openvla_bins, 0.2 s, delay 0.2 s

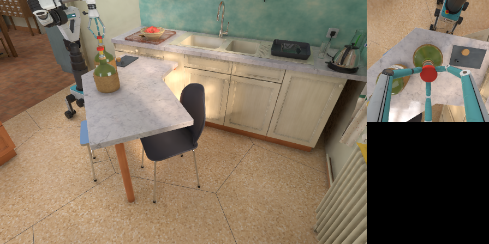R -674 -684 1789, 2 80 60, 71 -43 56, 40, tips 0 -24 197, 24 15 199, -24 15 199. Base. Camera 1611, 1 -80 -60

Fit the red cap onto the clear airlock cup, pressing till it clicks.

128 129 129 128 128 128 57 128 131 125 130 126 130 125 125 129 128 128 128
